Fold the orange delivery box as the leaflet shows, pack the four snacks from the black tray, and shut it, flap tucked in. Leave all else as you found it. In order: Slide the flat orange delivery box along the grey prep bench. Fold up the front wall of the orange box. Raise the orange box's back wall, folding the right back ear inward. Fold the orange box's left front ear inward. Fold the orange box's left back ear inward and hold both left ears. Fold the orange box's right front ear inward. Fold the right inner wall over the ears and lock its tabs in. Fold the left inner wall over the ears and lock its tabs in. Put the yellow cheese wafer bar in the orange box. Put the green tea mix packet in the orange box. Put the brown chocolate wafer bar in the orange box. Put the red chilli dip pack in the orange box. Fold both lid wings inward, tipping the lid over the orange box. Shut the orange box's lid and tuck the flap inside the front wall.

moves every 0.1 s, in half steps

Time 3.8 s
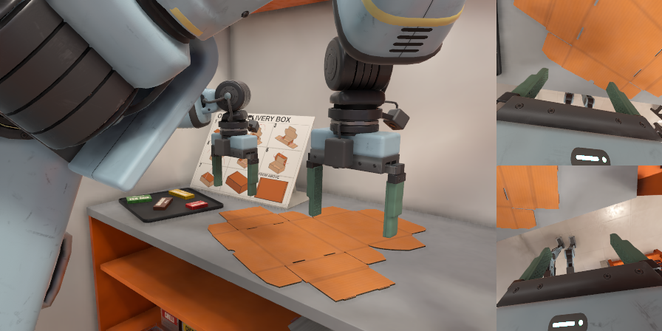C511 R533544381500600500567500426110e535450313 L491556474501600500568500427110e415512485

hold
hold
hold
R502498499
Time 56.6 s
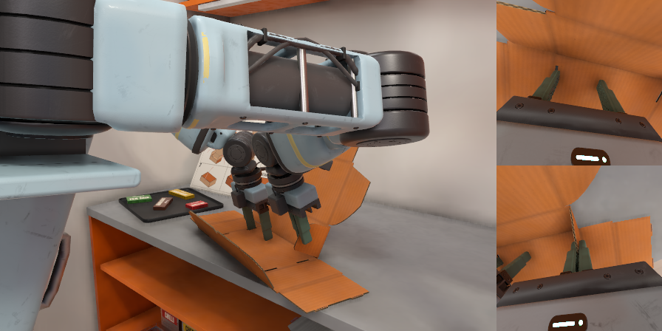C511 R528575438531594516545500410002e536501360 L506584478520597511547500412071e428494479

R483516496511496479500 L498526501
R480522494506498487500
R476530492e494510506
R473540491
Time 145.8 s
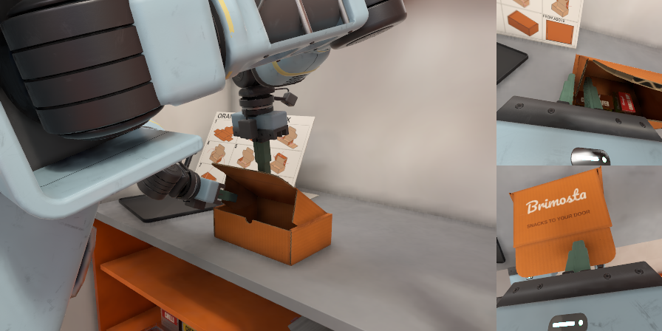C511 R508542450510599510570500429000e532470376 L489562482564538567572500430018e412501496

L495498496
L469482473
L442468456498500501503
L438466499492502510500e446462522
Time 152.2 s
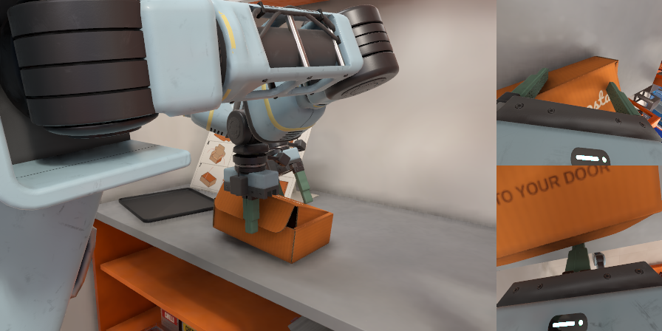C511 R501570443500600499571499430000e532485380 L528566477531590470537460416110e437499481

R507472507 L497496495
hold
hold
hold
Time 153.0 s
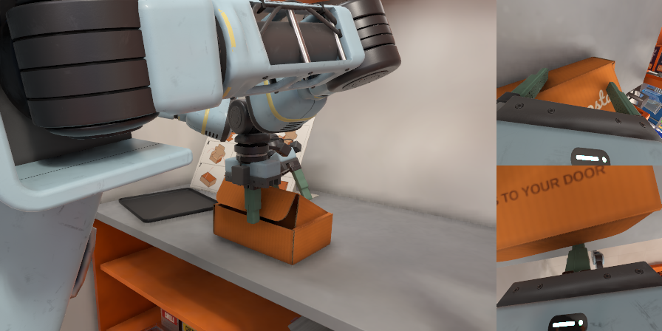C511 R502565444500600499572499431000e532483379 L528567477538585464536451421110e433502484

R507492503502498499500
L499504498496498498500
R504498502
hold
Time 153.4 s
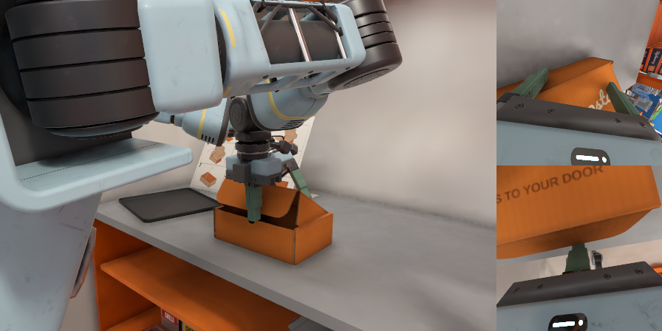C511 R502565444500600500573500432000e532483379 L528567477542582461534446423110e431504485

R505498504
R515500512500498500500 L501502497
R526500522 L501500494
R530500528 L503502493497498499500
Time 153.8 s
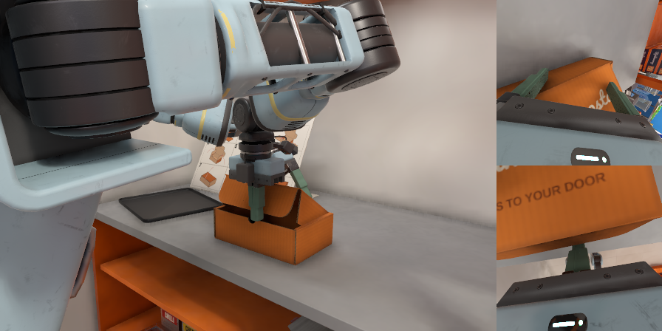C511 R504565446500600499574499432000e532484379 L528567477543582461535445424110e431505485

R529500527503498498500 L501504494501498502500
R520502516506498494500 L501512494510500512500
R511502507511500491500e501486497 L502518496521502522500
R504502500516500485500 L498526497521502522500
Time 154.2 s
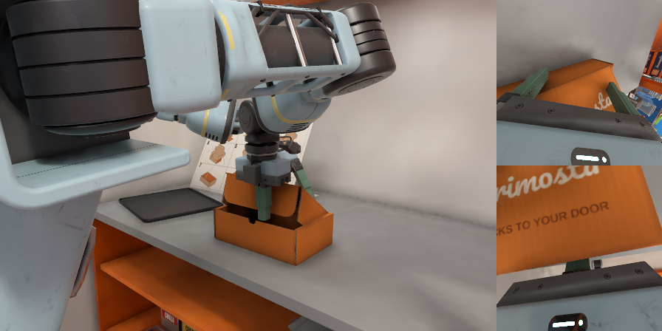C511 R508566449503600503574500433000e532484380 L530567477538586467540452421110e435502482

R501498497522500482500 L495530496514502515500
R500498500516500488500
L497530499507502507500
hold
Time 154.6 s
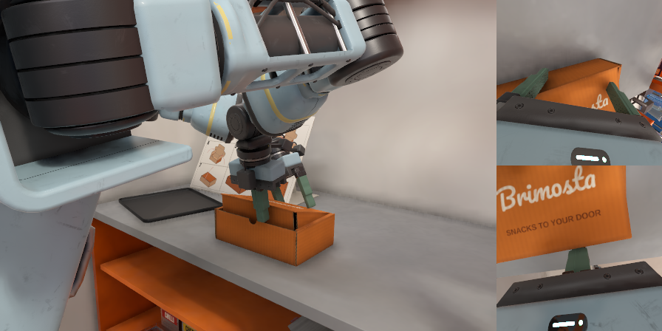C511 R507566448511599513574500433000e532481378 L529570476533590470541458419110e438502480

R505498504
hold
R503494501
R495482489504500495500
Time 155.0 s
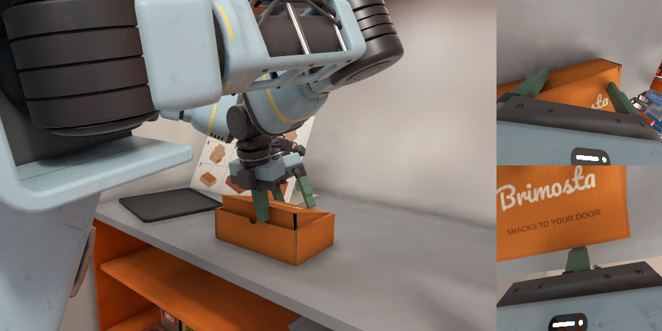C511 R507566448511599512574500433000e533481378 L529570477533590470541458419110e438502480

R491466478506500494500
R494454483 L497512499
R503454501498500501500e498470494
R518472522495500503500
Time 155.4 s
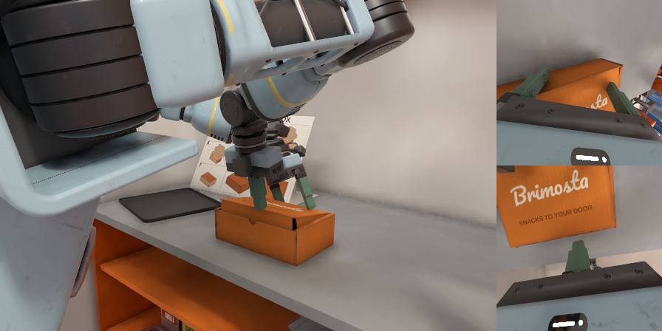C511 R506557445513598515574500433000e534475375 L529570476532590471541459419110e438502480

R532494536494500506500 L499512498
R535510540494500506500
R530518533
R517524520498500501500 L498510501
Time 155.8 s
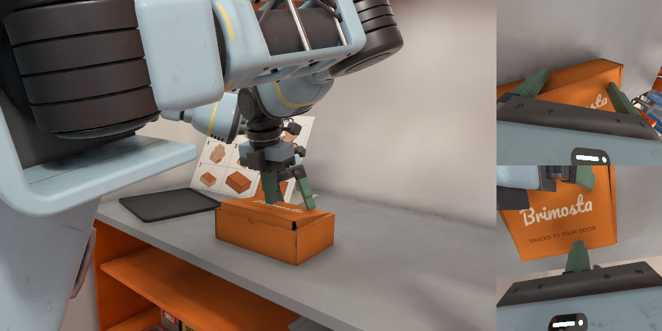C511 R512558453510599511574500433000e532479379 L529570476532590471541459419110e438502480

R507528507
R501532502
R500532500
R500534500e498514504 L500510500
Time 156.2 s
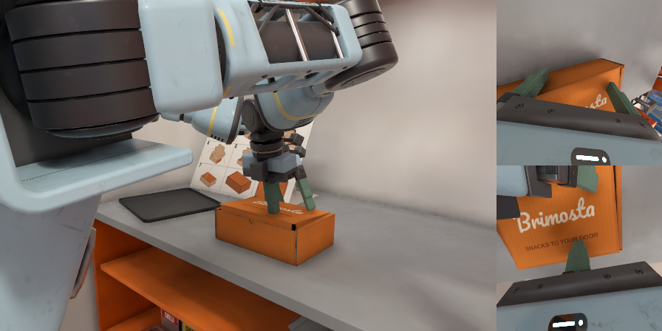C511 R513565453510599510574500433000e532484380 L529571476532590471541459418110e438502480

R500532500e496510505
R500518500 L500504500
hold
hold
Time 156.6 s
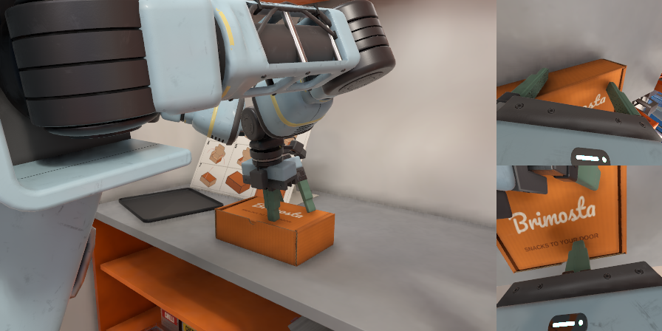C511 R513568453510599511574500433000e531484381 L529572476532591472542460418110e438503480

R504472491 L498456504e495466510
R509438477500500500517 L491414513501498502500e483438522
R521424466 L462408529506494506500
R527444452498500501534 L426440537509490511500
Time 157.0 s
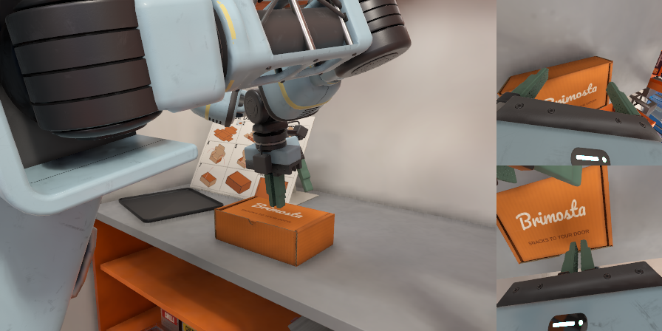C511 R516558449510599511574500433015e534478375 L525558479530592474544463418110e434492484

R533458451 L411454549511488510500
R535468450498500501523 L404462551512488511500e421442543
R536472449 L402466550512488511500e420442534
R536472449500500500522 L403464549512488511500
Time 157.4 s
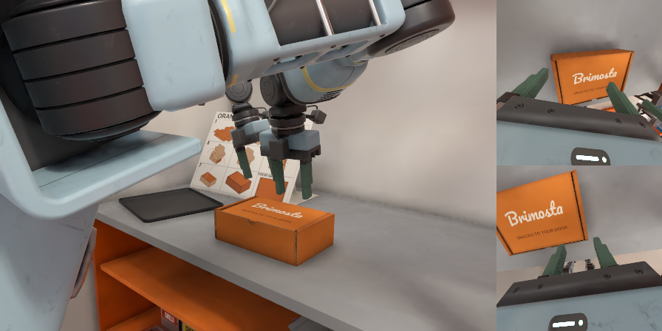C511 R523550438509599510574500433052e541473363 L505549490525596485554474420110e416480494

R536472449e519476443 L402464550513488513500
R534476453 L408468546512488511500
R521484473 L443480529507492507500
R508496490 L480494513
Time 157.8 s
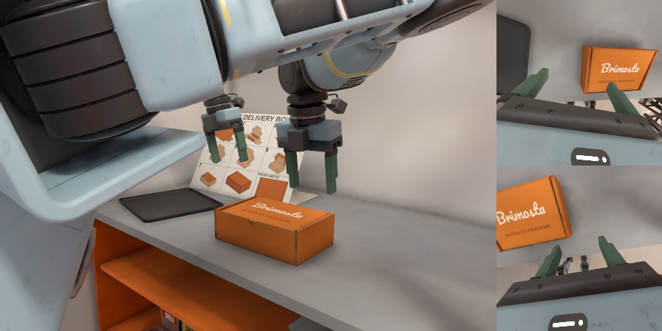C511 R529544429510599511574500433070e544469352 L487542498519598495562484423110e402473498

hold
hold
hold
hold
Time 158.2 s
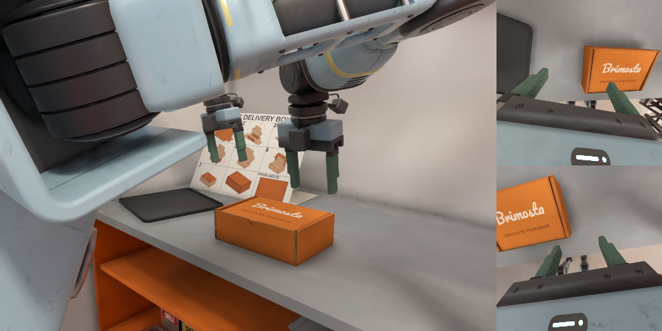C511 R530545429510599511574500433070e544469352 L487543499518598495562484423110e402473498

R498500501
hold
hold
hold
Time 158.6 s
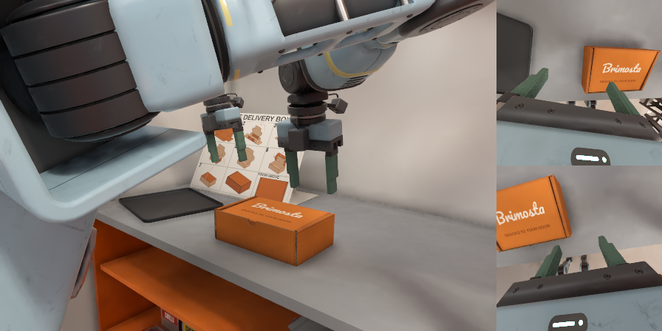C511 R530545429510599511574500433070e544469352 L487543499518598495562484423110e402473498

hold
hold
hold
hold
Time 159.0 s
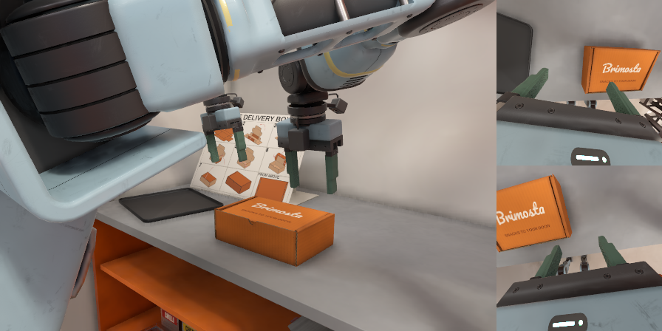C511 R530545429510599511574500433070e544469352 L487543499518598495562484423110e402473498

done
